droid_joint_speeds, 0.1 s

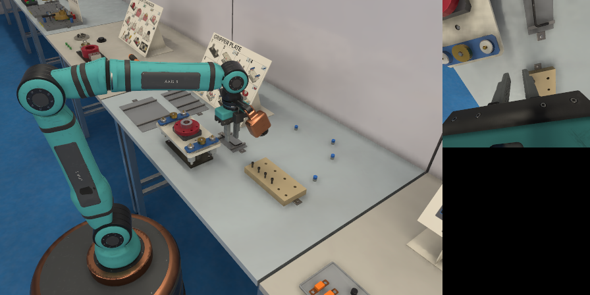R joints 8 -13 110 0 83 69, 522 -68 981, 0 0 -100, 98 22 0, 25. Base. Camera 110 -1021 1700, 29 75 -59, 93 -37 -1

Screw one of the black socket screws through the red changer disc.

[0.21, 0.23, -0.02, 0.00, -0.21, -0.21, 0.78, 0.000, 0.000, 0.00]
